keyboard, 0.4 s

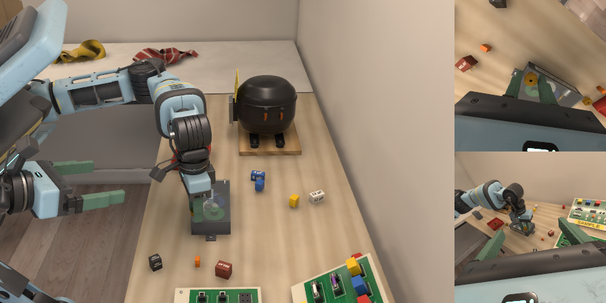R -224 463 654, 76 29 58, 62 -3 -79, 110. L -81 680 838, -1 100 0, -30 0 95, 33. Base. Camera 742, -1 53 85, 100 1 0

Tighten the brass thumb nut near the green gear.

L> q47
